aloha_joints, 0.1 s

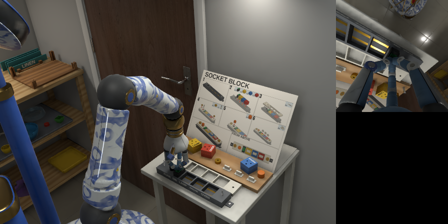R joints -17 18 9 116 -4 47 -77, 417 168 60, 0 0 -100, -27 96 0, 0, tips 0 -5 147, 5 4 147, -7 4 147. Torso joints 495. Base. Camera -102 -731 934, 41 75 -52, 84 -53 -10
[-0.299, 0.307, 0.165, 2.024, -0.068, 0.814, -1.338, 0.00, 0.000, -0.005, 0.147, 0.005, 0.004, 0.147, -0.007, 0.004, 0.147, 0.495, 0.000, 0.000, 0.000]

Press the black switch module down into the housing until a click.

[-0.301, 0.330, 0.163, 2.033, -0.072, 0.791, -1.336, 0.00, 0.000, 0.004, 0.142, -0.006, -0.004, 0.140, 0.005, -0.003, 0.140, 0.494, 0.000, 0.000, 0.000]
